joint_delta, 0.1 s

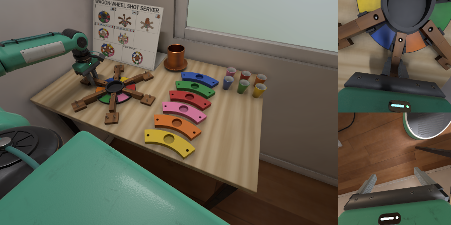R joints 30 116 -29 131 -70 78 -154, 336 -469 969, 0 0 -100, 0 100 0, 110. L joints 74 92 -83 91 90 -80 98, 445 677 819, 1 0 -100, -99 -15 0, 19. Torso joints 531. Base. Head 32 50. Camera 117 41 1317, 54 33 -77, 52 -85 0

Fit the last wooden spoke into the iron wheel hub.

R499499501500500500500500 L498499499500500504501481 B500500500
